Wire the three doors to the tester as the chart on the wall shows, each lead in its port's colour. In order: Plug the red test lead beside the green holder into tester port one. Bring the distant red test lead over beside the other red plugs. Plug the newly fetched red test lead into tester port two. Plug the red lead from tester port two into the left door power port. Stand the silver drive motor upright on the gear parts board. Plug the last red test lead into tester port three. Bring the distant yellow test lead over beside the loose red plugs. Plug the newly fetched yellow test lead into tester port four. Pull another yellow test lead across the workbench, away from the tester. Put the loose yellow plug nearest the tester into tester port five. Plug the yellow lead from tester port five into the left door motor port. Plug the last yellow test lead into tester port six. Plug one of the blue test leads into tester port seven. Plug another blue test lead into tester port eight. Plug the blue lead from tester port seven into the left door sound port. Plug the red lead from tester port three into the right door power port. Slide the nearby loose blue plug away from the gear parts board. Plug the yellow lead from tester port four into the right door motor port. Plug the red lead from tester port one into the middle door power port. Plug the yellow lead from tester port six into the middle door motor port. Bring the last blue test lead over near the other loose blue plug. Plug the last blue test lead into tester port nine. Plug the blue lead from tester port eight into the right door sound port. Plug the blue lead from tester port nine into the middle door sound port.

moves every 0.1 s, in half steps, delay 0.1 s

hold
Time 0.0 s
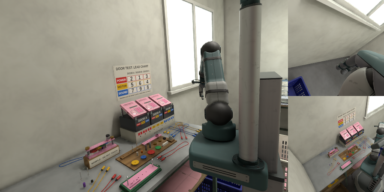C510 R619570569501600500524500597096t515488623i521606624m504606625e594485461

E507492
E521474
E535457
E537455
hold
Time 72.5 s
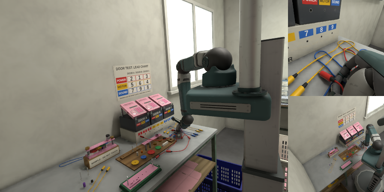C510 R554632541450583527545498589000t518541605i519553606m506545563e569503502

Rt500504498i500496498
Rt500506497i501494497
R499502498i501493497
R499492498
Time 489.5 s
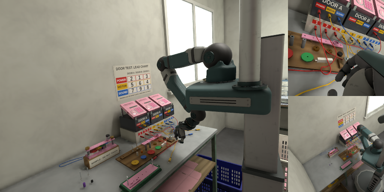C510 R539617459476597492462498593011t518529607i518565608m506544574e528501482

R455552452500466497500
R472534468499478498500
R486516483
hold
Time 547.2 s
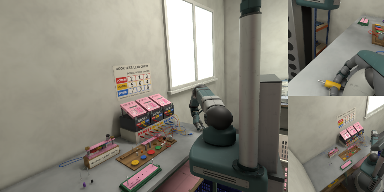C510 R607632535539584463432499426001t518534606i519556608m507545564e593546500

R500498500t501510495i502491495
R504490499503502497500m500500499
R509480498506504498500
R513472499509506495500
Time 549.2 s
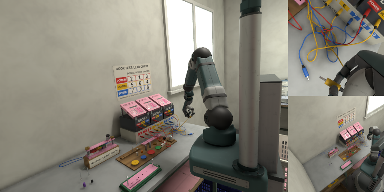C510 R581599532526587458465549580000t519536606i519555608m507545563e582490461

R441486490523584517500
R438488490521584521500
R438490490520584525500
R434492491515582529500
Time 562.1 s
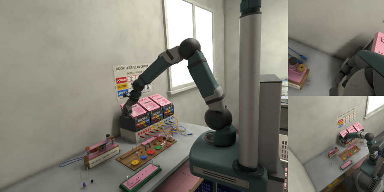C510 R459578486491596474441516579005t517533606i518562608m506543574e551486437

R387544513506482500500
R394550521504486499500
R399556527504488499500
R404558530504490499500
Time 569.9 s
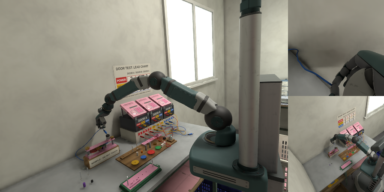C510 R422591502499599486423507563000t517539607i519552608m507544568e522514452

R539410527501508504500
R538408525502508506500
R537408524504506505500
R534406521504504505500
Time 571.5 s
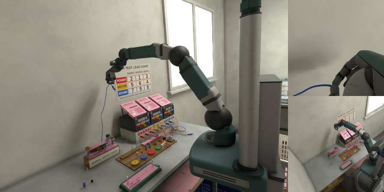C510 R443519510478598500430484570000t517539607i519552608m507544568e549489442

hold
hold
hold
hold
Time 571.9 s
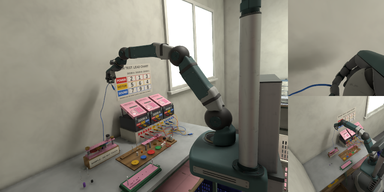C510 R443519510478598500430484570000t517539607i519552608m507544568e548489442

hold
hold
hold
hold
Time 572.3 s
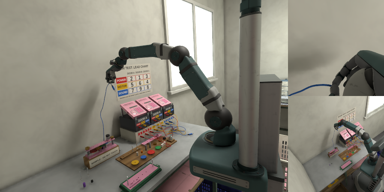C510 R443519510478598500430484570000t517539607i519552608m507544568e548489442

hold
R500496500
R500488500e502494499
R500480500e502482499
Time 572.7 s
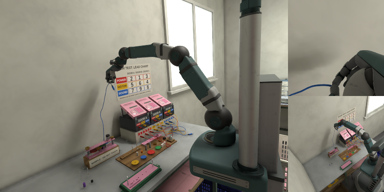C510 R443518510478598500430484570000t517539607i519552608m507544568e548489442

R500468500e502468499
R500460500e502458499
R500452500e502454499
R500444500e500456500
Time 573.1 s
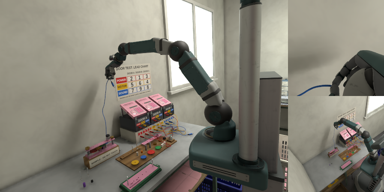C510 R443509510478598500430484570000t517539607i519552608m507544568e548481442

R500446500e500456500
R500450500e500454500
R500452500e502454499
R500452500e502454499
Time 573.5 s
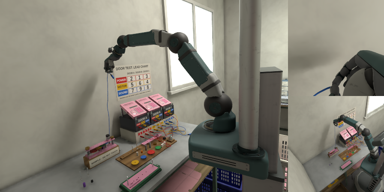C510 R443498510478598500430484570000t517539607i519552608m507544568e548471442

R500454500e502454499
R500456500e502454499
R500454500e502454499
R500454500e502454499
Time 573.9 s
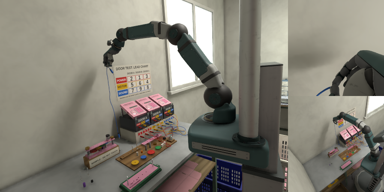C510 R443489510478598500430484570000t517539607i519552608m507544568e548461442

R501452502e502454499
R501454502e502454499
R500454500e502454499
R500456500e502454499
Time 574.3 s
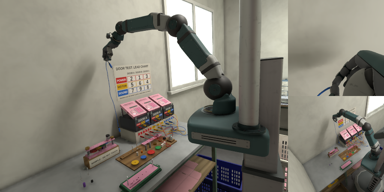C510 R443480511478598500430484570000t517539607i519552608m507544568e548452442

R500454500e502454499
R500454500e502454499
R500454500e502454499
R500454500e502454499
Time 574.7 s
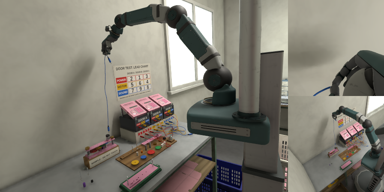C510 R443469510478598500430484570000t517539607i519552608m507544568e548442442

R500454500e502454499
R502458499e502454499
R500464500e503454497
R500472500e503462497
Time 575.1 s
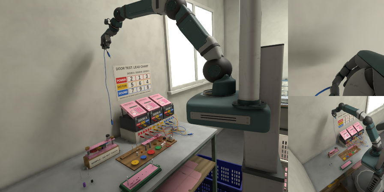C510 R443461510478598500430484570000t517539607i519552608m507544568e548432442

R500484500e502478499
hold
hold
hold
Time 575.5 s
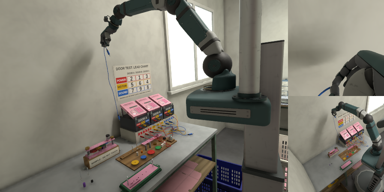C510 R443460510478598500430484570000t517539607i519552608m507544568e548429442

hold
hold
hold
hold
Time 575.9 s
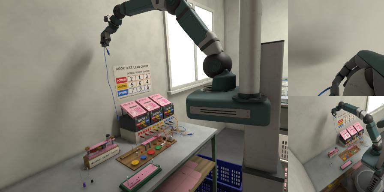C510 R443460510478598500430484570000t517539607i519552608m507544568e548429442

hold
hold
hold
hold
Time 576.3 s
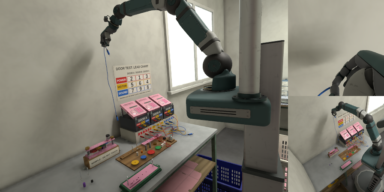C510 R443459510478598500430484570000t517539607i519552608m507544568e548429442

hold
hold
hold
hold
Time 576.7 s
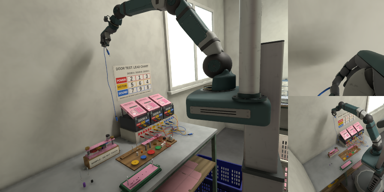C510 R443459510478598500430484570000t517539607i519552608m507544568e548429442

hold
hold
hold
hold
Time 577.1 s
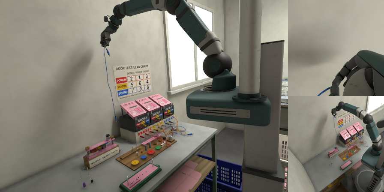C510 R443459510478598500430484570000t517539607i519552608m507544568e548429442

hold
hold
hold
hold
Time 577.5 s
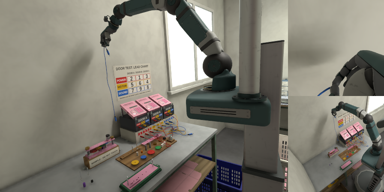C510 R443459510478598500430484570000t517539607i519552608m507544568e548429442

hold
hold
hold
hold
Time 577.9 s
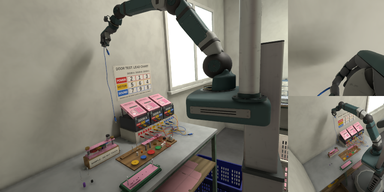C510 R443459510478598500430484570000t517539607i519552608m507544568e548429442

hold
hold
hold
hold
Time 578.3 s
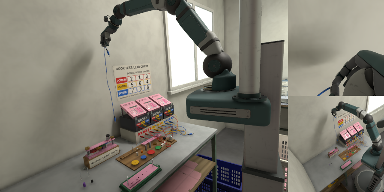C510 R443459510478598500430484570000t517539607i519552608m507544568e548429442

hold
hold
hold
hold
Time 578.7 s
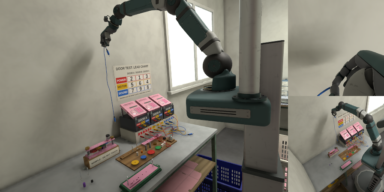C510 R443459510478598500430484570000t517539607i519552608m507544568e548429442

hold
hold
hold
R503498500
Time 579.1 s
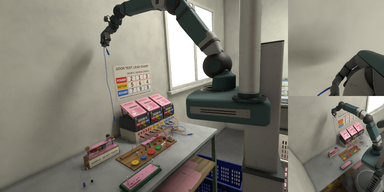C510 R443459510478598500430484570000t517539607i519552608m507544568e548429442

R503498497
R508500493
R514502488
R521502482502498499500
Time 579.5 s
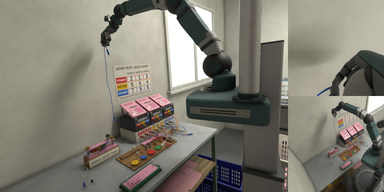C510 R445460509478598500430484570000t517539607i519552608m507544568e550428441

R527500476
R535500470502496496500
R542502463500494494500
R551502455502494493500
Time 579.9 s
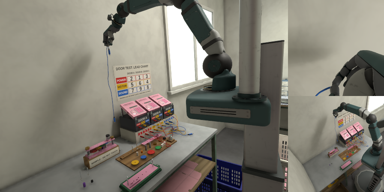C510 R453460502481598501428485567000t517539607i519552608m507544568e558424435

R561504452502492490500
R572504448501488483500i501497498
R579504447500486479500t501504498m500500499
R587506445499484474500i501496498
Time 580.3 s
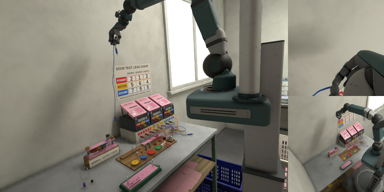C510 R469461491492600501421493561000t518539607i520552608m507544567e569420427

R596506446498482470500m500500498
R605508451497480466500m500500498
R609508458497476463500
R611510467496474461500t500505497m500500499
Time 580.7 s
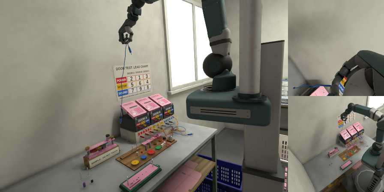C510 R489463482512599501414510550000t518539607i520552608m507544565e581418419

R614510478494472460500
R615510492493472461500
R616508505493472464500
R616508518492474467500
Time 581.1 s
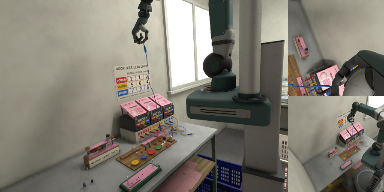C510 R516465479539592503412537529000t518539607i520552608m507544565e587419414

R617508528491476471500
R616508539493478477500m500500499
R616508550494478481500
R615508562498480486500
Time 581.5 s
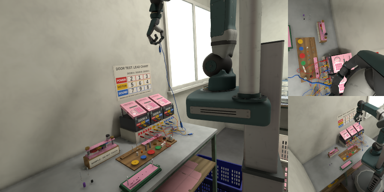C510 R540467487552585507415551514000t518539607i520552608m507544564e588419410

R611508570502482490500
R608508578506482492500
R605508587509480492500
R599510592512478492500
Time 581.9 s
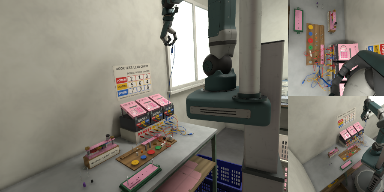C510 R558468500555582516417555506000t518539607i520552608m507544564e585419411

R594510596513476491500
R588512601515472490500
R582514603515470490500
R572516607515466487500
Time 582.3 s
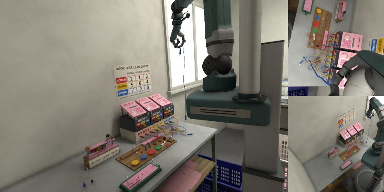C510 R576471524555575536421561494000t518539607i520552608m507544564e582418420

R562520608517464486500
R548522607517464486500
R538524605517464486500
R527524598517464486500
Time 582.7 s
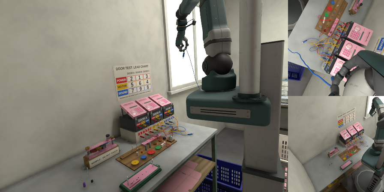C510 R583475543551567555429568483000t518539607i520552608m507544564e581420434

R518524593515466484500
R510524584514470485500
R505522575514472488500
R498520565512476489500
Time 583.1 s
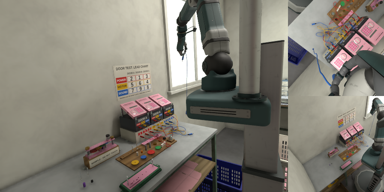C510 R585480563541555572442577474000t518539607i520552608m507544564e581423445

R493518556511480491500
R488516545510484494500
R486514536510488494500
R487510525509490495500t500504498
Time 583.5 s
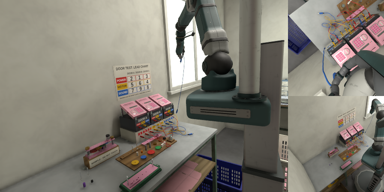C510 R583483571536549579448581473000t518539607i520552608m507544564e581425451

R490508516506494498500t500503498i500498498m500500502
R494504508504496499500
R497502505m500500503
Ri500497499
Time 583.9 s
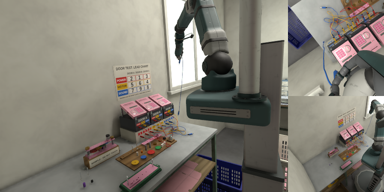C510 R582484574534546582450583474000t517539607i519552608m507544566e580426452

R498500501
hold
hold
hold
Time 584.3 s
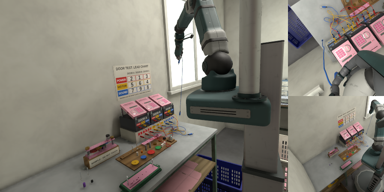C510 R581484574534546582450583474000t517539607i519552608m507544567e580426452

hold
hold
hold
hold
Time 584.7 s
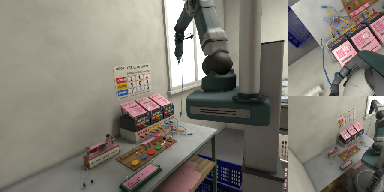C510 R581484574534546582450583474000t517539607i519552608m507544567e580426452

hold
hold
hold
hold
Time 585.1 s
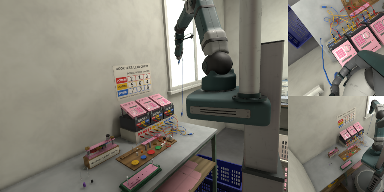C510 R581484574534546582450583474000t517539607i519552608m507544567e580426452

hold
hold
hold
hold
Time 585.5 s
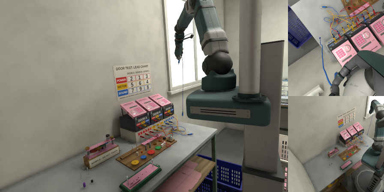C510 R581484574534546582450583474000t517539607i519552608m507544567e580426452

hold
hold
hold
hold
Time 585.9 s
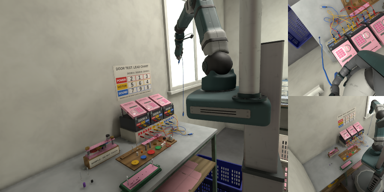C510 R581484574534546582450583474000t517539607i519552608m507544567e580426452

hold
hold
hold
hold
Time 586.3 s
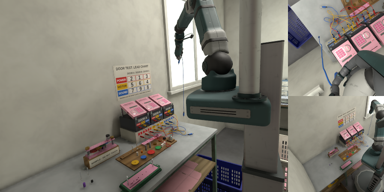C510 R581484574534546582450583474000t517539607i519552608m507544567e580426452

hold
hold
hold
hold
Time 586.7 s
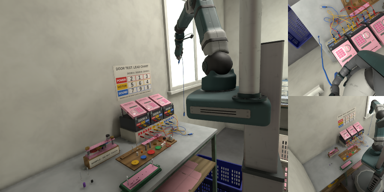C510 R581484574534546582450583474000t517539607i519552608m507544567e580426452

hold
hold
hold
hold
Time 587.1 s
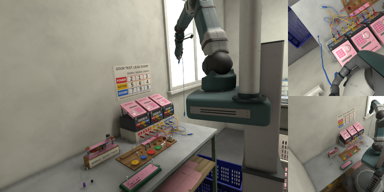C510 R581484574534546582450583474000t517539607i519552608m507544567e580426452

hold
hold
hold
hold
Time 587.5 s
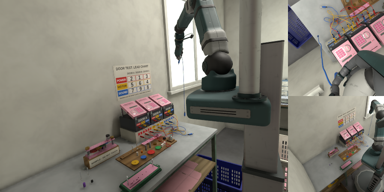C510 R581484574534546582450583474000t517539607i519552608m507544567e580426452

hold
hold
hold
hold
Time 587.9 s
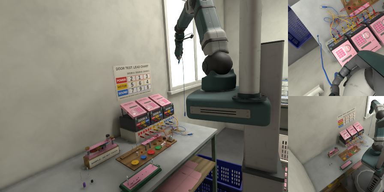C510 R581484574534546582450583474000t517539607i519552608m507544567e580426452

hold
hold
R497512497
R496528495
